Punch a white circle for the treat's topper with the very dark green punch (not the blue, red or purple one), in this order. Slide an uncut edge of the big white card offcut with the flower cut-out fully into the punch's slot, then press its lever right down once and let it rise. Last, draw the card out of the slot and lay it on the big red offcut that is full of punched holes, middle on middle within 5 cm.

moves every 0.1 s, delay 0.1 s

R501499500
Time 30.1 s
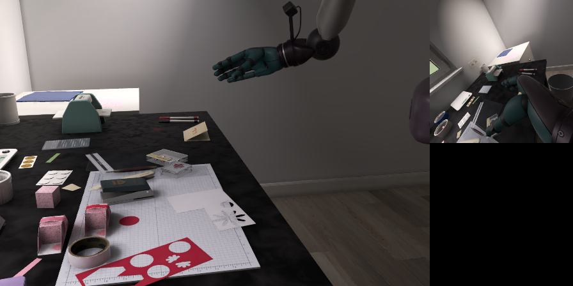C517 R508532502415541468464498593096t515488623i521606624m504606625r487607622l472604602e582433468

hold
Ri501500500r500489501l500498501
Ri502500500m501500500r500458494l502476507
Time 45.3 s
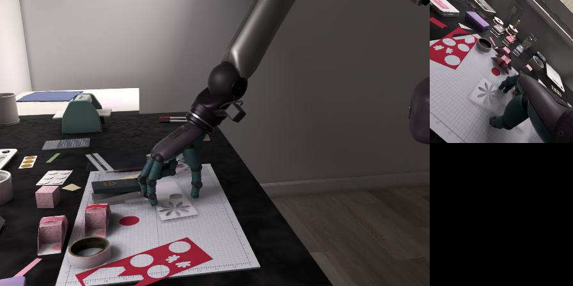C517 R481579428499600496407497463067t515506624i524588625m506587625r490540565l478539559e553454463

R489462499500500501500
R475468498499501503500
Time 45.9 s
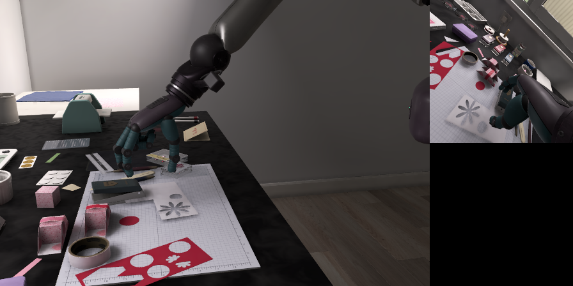C517 R466566427492600495407491466066t515507625i524587625m506588625r490540566l479539560e553457467

R455499497499503506500
R457499497499503506500
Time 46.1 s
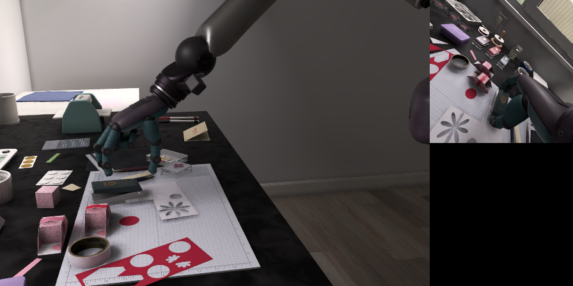C517 R458566426489599494406487467066t515507625i524587625m506588625r490540566l479539560e550461466

R458499498499503506500
R463500498499502506500
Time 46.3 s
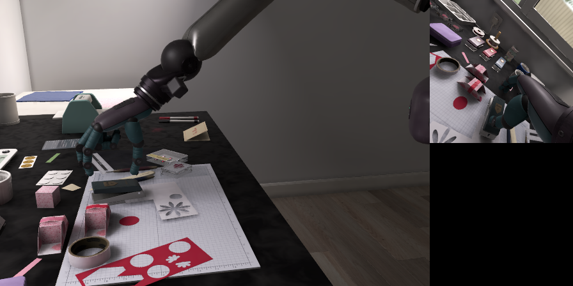C517 R447566426485599494406483470066t515507625i524587625m506588625r490540566l479539560e547466465

R469501498499502505500
R481501499
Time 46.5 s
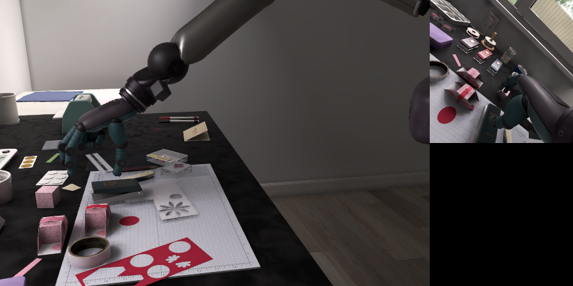C517 R442566425482598493406481471066t515507625i524587625m506588625r490540566l479539560e544471464

R492500500
hold
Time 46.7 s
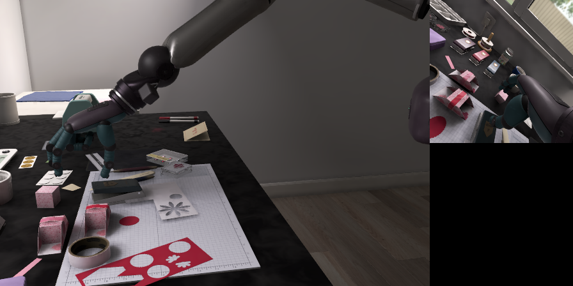C517 R439566425481598493406480471066t515507625i524587625m506588625r490540566l479539560e543472464

hold
hold
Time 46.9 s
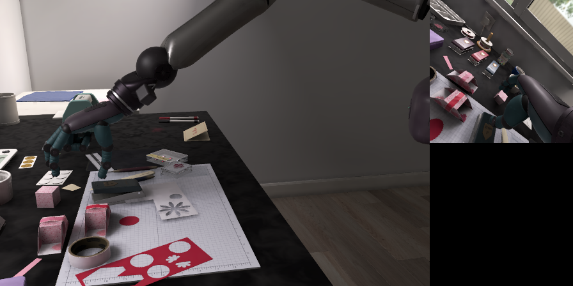C517 R439566425480598493406479472066t515507625i524587625m506588625r490540566l479539560e543472464

R501505500
R500510501501499501500
R499514501
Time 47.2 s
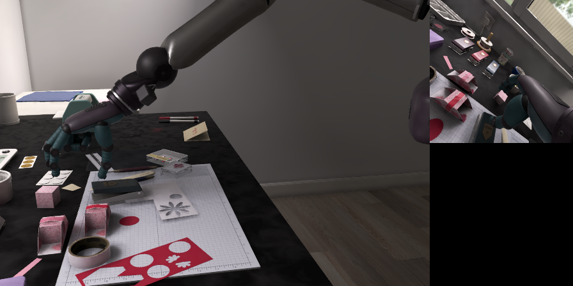C517 R439567425480598493406479471066t515507625i524587625m506588625r490540566l479539560e543474463

R498513500
R498513499
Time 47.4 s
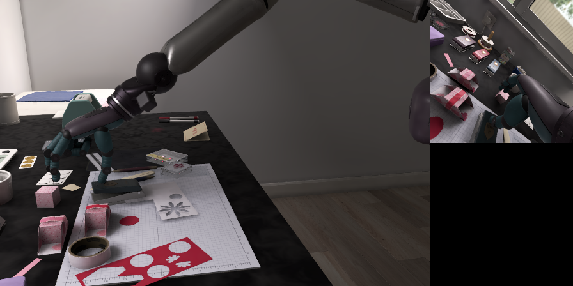C517 R438570425480598494407479471066t515506624i524587625m506588625r490540566l479539560e542475463

R499515499
R499518499
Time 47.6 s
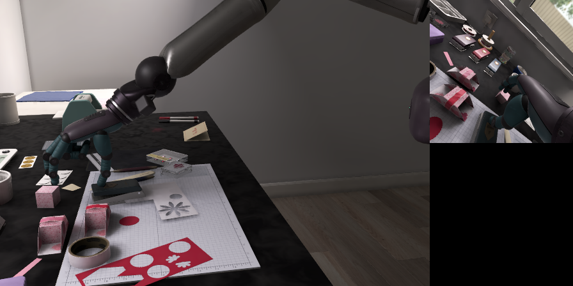C517 R437571425480598494407479471067t515505624i524587625m506588625r490540566l479539560e542477463

R499522500
R500525500t500504500
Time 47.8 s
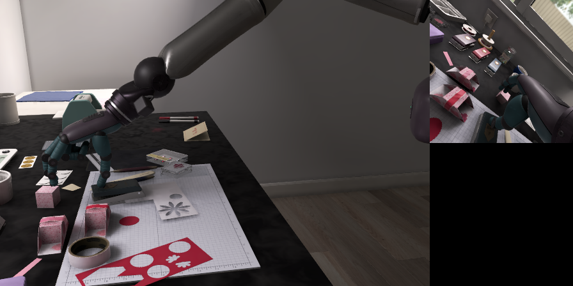C517 R437571425480598494407480471069t515504624i524587625m506588625r490540566l479539560e541478463

R501527500
Rt501505501
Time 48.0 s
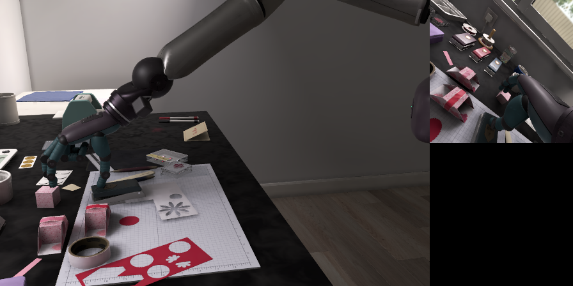C517 R437572425482598495406481471068t515504624i524587625m506588625r490540566l479539560e541479463

R500522500
hold
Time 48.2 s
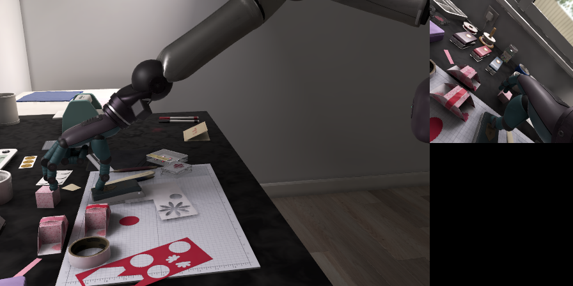C517 R437573425482598495406481470065t514508623i524587625m506588625r490540566l479539560e541480463

Rt501501502
hold
R500520500
R501515501
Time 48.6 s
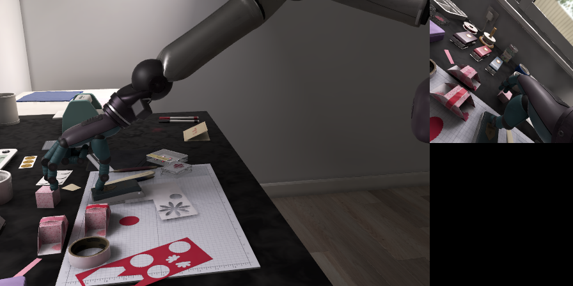C517 R437573425482598495406481470064t514508624i524587625m506588625r490540566l479539560e541480463

R501508501t502499501
R502501501e501494499
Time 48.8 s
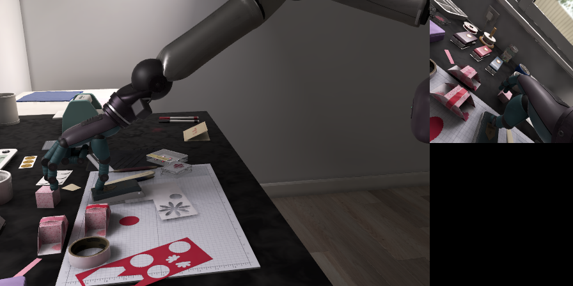C517 R437573425482598495406482470063t514509625i524587625m506588625r490540566l479539560e541479463

R502495501t502498501e503492501
R503489502t502497501e504490502
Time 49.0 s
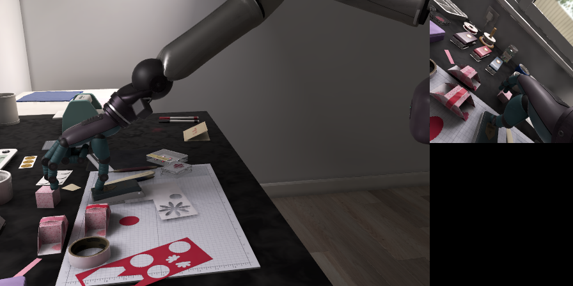C517 R437572425482598495406481470064t515508625i524587625m506588625r490540566l479539560e542478463

R505486502t502498500e505488502
R509485501500500501500t501497500e506485502
